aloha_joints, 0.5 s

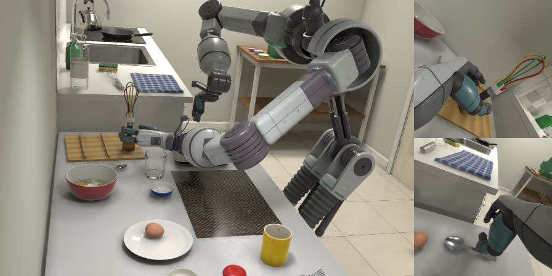R joints 116 58 -134 140 -131 102 9, 432 -341 91, 22 -2 -97, -8 -100 1, 18, tips 24 32 133, 25 85 135, 9 54 93. L joints 80 25 -103 98 136 58 18, 719 -156 108, 47 -88 -9, -88 -47 0, 62, tips 21 -15 153, 30 -95 155, 6 -100 154. Torso joints 482. Base. Camera 853 1611 808, -23 -90 -37, -97 20 11
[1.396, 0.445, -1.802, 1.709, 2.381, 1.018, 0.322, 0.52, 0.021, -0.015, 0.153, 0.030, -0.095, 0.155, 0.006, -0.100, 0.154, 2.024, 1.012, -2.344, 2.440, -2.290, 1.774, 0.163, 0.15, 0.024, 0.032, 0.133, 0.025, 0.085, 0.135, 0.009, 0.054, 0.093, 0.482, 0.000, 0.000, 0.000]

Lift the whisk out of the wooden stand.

[1.388, 0.409, -1.790, 1.665, 2.382, 1.008, 0.324, 0.38, 0.021, -0.024, 0.153, 0.030, -0.089, 0.155, 0.006, -0.091, 0.154, 2.024, 1.013, -2.344, 2.440, -2.291, 1.774, 0.163, 0.15, 0.024, 0.031, 0.133, 0.025, 0.085, 0.135, 0.009, 0.054, 0.093, 0.482, 0.000, 0.000, 0.000]
